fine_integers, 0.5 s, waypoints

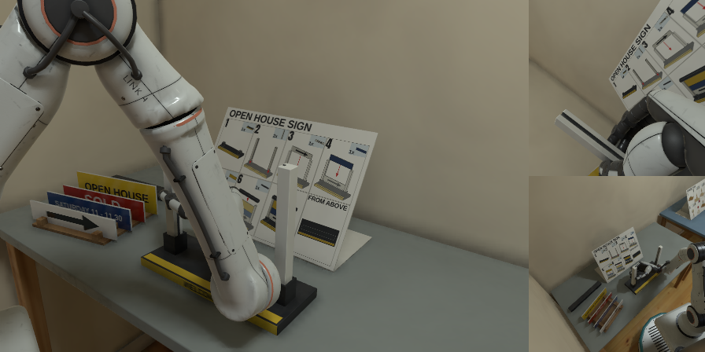R 475 190 151, -38 93 4, 92 37 8, 23, tips 25 43 178, 30 88 180, 7 86 177, -18 90 172, -39 101 155. Base. Camera 161 -524 467, 56 76 -34, 81 -59 2
47498,19005,15089,-8461,-13774,-10000,2299,2468,4260,17838,3045,8799,17971,701,8579,17692,-1777,9013,17229,-3927,10085,15501,0,0,0

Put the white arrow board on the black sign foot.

47480,19039,15136,-8467,-13777,-9995,3367,2190,3901,17688,2947,9392,17810,664,9309,17741,-1779,9581,17231,-3930,10612,15505,-8,-1,0
